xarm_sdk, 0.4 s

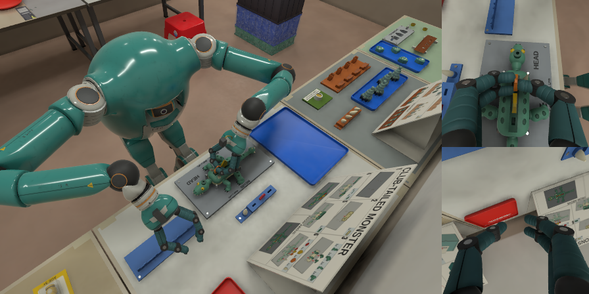R 611 -236 131, 74 19 -64, 3 95 31, 29, tips 0 -23 146, 12 23 146, -12 22 146. L 467 -19 68, 2 -63 -78, -100 -2 -2, 1, tips 0 10 128, 12 -8 130, -12 -8 130. Base. Camera 795 -324 777, -44 42 -79, 67 74 3
right.set_servo_cartesian([610.8, -235.8, 131.1, 154.1, 44.3, 159.6])
right.set_gripper_position(193)
right.move_thumb(0.0, -23.1, 145.5)
right.move_index(11.5, 22.8, 146.2)
right.move_middle(-11.5, 22.2, 146.4)
left.set_servo_cartesian([467.4, -18.6, 68.5, -178.7, -39.2, -89.9])
left.set_gripper_position(4)
left.move_thumb(0.0, 9.8, 128.4)
left.move_index(11.5, -7.9, 130.1)
left.move_middle(-11.5, -8.0, 129.7)
base.move(0.0, 0.0, 0.0)

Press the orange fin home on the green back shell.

right.set_servo_cartesian([611.3, -235.3, 131.6, 154.1, 44.3, 159.7])
right.move_thumb(0.0, -23.3, 145.5)
right.move_index(11.5, 22.9, 146.2)
right.move_middle(-11.5, 22.3, 146.3)
left.set_servo_cartesian([466.3, -17.9, 72.0, -179.3, -38.8, -89.5])
left.set_gripper_position(0)
left.move_thumb(0.0, 6.4, 126.8)
left.move_index(11.5, -4.3, 129.4)
left.move_middle(-11.5, -5.2, 129.0)
base.move(0.0, 0.1, 0.0)
